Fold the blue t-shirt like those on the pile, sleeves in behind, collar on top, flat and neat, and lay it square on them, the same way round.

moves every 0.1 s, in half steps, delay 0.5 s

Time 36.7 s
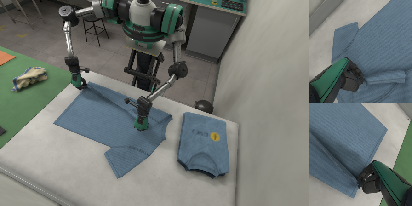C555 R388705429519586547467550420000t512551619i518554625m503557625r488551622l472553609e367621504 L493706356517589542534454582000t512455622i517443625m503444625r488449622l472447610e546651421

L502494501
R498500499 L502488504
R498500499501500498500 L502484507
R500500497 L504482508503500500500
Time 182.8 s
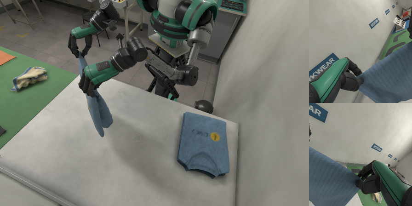C555 R431603378473592472419463455003t519541623i521561626m503558626r488553622l473555609e435560480 L457604331465592486581538545001t514457622i516439626m504441626r488448622l473446609e556621378

B505511562
Rl500499500 B504509552
B503507541
B502505528
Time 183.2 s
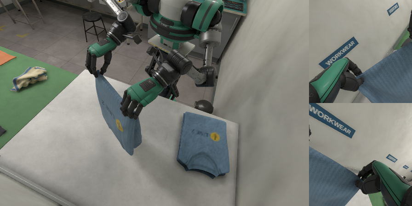C555 R463603349481592466432463436003t519541624i521561626m503558626r488552622l473555609e441560452 L500604310469592478568538563001t514457622i516439626m504441626r488448622l473446609e581621379

B502503514
hold
B500500502
B500500503
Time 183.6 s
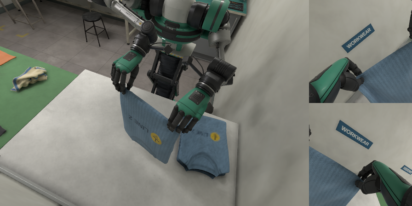C555 R485603336486592464442463427003t519541624i521560626m503558626r488552622l473554609e448560434 L527604303472592474558538573001t514457622i516439626m504441626r488448622l473446609e598621384

B500501504
B501501505
B501501508
B501502509
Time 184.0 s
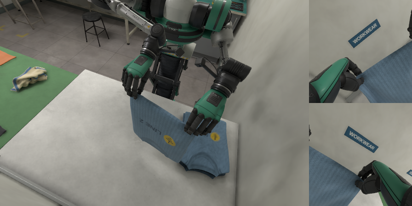C555 R491603333487592463445463425003t519541624i521560626m503558626r488552622l473554609e450560431 L534604302473592473555538575001t514457622i516439626m504441626r488448622l473446609e601621385

B500502510
B501502512
B501502513
B501503514
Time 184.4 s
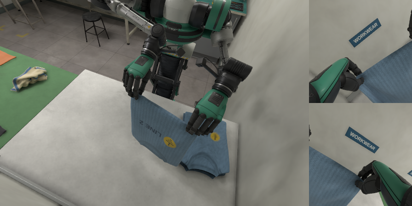C555 R494603332488592463447463424003t519541624i521560626m503558626r488552622l473554609e451560429 L538604301474592472553538576001t514457622i516439626m504441626r488448622l473446609e602621385

B501503515
B502503516
B502503517
B501503517
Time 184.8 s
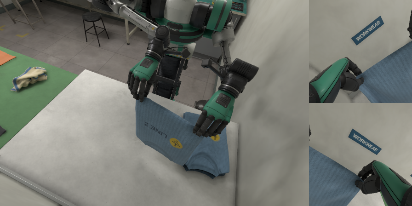C555 R498603330489592463449463422003t519541624i521560626m503558626r488552622l473554609e453560425 L543604301475592471551538577001t514457622i516439626m504441626r488448622l473446609e606621387

B501503517
B502503518
B502503519
B501503518
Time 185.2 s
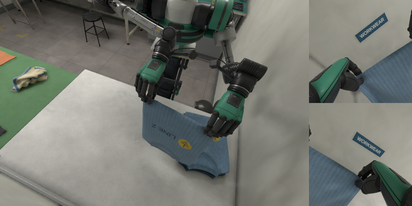C555 R506603327491592462452463420003t519541624i521560626m503558626r488552622l473554609e456560420 L552604300476592470548538579001t514457622i516439626m504441626r488448622l473446609e611621389

B501503518
B502503518
B502503518
B502503517
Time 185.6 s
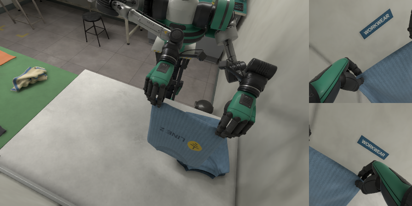C555 R514603325493592462457463418003t520541624i521560626m503558626r488552622l473554609e460560414 L561604300478592469543538582001t513457622i516439626m504441626r488448622l473446609e616621392

B501503516
B501503515
B501503514
B501502514
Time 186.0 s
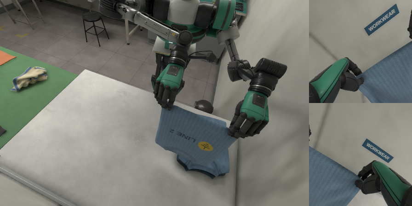C555 R523603322495592462461463416003t520541624i521560626m503558626r488552622l473554609e464560409 L572604300480592468539538584001t513457622i516439626m504441626r488448622l473446609e621621395

B501502513
B501502511
B501502510
B501502509
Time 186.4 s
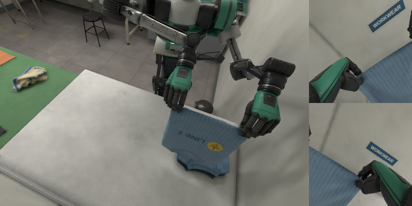C555 R531603321497592461465463414003t520541624i521560626m503558626r488552622l473554609e468560405 L581604301481592467535538586001t513457622i516439626m504441626r488448622l473446609e626621397

B501501507
B501501505
B500501504
hold
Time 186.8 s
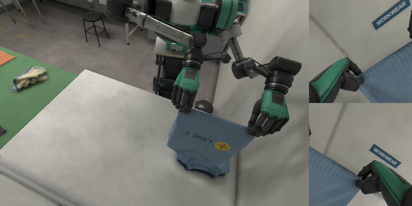C555 R537603320498592461468463413003t520541624i521560626m503558626r488552622l473554609e471560402 L587604301482592466532538587001t513457622i516439626m504441626r488448622l473446609e629621400

hold
hold
hold
hold
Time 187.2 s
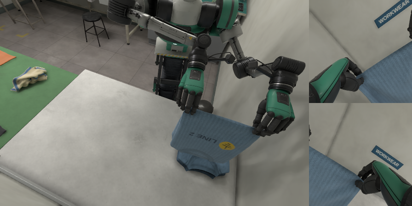C555 R540603319499592461470463412003t520541624i521560626m503558626r488552622l473554609e472560400 L591604302483592466530538588001t513457622i516439626m504441626r488448622l473446609e630621401

hold
hold
hold
hold
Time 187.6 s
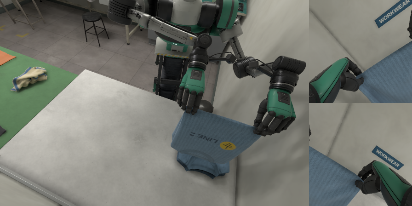C555 R541603319499592461470463412003t520541624i521560626m503558626r488552622l473554609e472560400 L591604302483592466530538588001t513457622i516439626m504441626r488448622l473446609e630621401

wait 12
R504500495497500500500 L501498496
R506500489496500502500 L503498490497498500500
R508500483494498501500 L506500485493498502500
R509498482493498502500 L509500484493498502500
R509500482493498502500 L509500484493498502500
R507500480492498501500 L510498483493498502500
R506500479492498501500 L509500482490498503500
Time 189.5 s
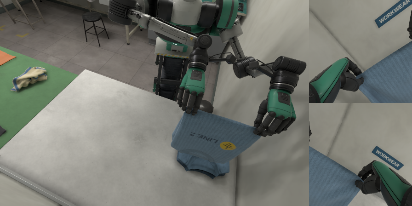C555 R541603318498592460470461413003t520541624i521560626m503558626r488552622l473554609e473561400 L592604301483592465530538587001t513457622i516439626m504441626r488448622l473446609e630621401

R507500478490498503500 L509498482490498503500
R508500476490498503500 L510500480490498503500
R509500474490498503500 L511500478490496503500
R509498474490498503500 L510500477489496504500
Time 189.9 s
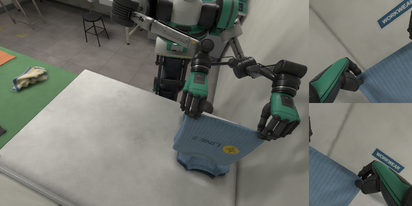C555 R543603314498590456472457414003t520541624i521560626m503558626r488552622l473554609e476562399 L594604297482590461528543586001t513457622i516439626m504441626r488448622l473446609e630621401

R508500476488496503500e518502496 L510500477489498504500
R506500475488498503500 L508502479489498502500
R506500475488498503500t497515494i499488496 L508500479489498502500
R508500476489498502500t497514495i499489496 L508500479488496503500
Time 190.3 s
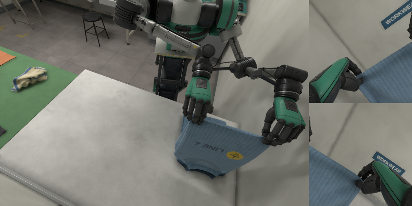C555 R545603307497586449475450417003t520541624i521560626m503558626r488552622l473554609e479564397 L596604292481586453525550583001t513457622i516439626m504441626r488448622l473446609e629622401

R506502475489498502500 L508500479488496503500
R506500475488498503500 L508502479488498503500t506472485
R506500475488498503500t498515494i500487496 L508500479488498503500
R506504475488496503500t497513495i500488496 L507504478488498503500
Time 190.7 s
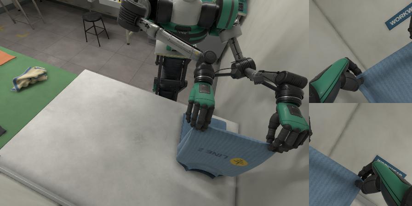C555 R546603302496582443477444421003t520541623i521560626m503558626r488552622l473554609e483565397 L597604287479583448523556579001t513457622i516439626m504441626r488448622l473446609e628623401

R505506474485498504500t497515494i500487496m501494498 L505506476486498505500
R503508472485498504500t498519492i499485495m501493497 L505508476485496504500
R505512474485498504500t497513495i499488496m501495498r500499500 L507512478485496504500
R504516475485498504500t497515494i499486495m500494497e521516498 L506514479485498504500
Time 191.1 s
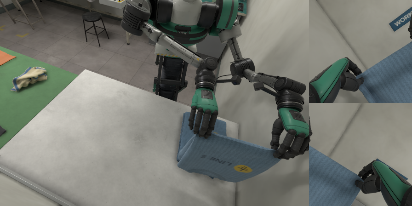C555 R548604296495577437479437425002t520542624i521561626m503558626r488552622l473554609e486568395 L599605282478577440521563575001t513456622i516439626m504441626r488448622l473447609e627623401

R503518480486498502500l500499500 L504516481488498503500
R502516484489498502500t498519492i499484494m500493496 L504516485490498503500
R502518491493498502500t498517493i499485495m501494497 L502520491493498502500
R499516494t497513495i500487496 L501518496
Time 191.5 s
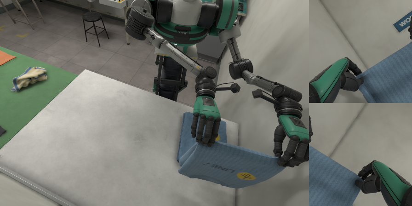C555 R549605290494570429482429432002t520542624i521561627m504558626r488552622l473554609e490572394 L600606277477570432518571568001t513456622i516439626m504441626r488448622l473447609e626624401

R498518499 L498520499497500500500
R500520500e500526497 L500520500
R500522503498500499500e497526498 L502520501
R499522502e498520499 L502520501
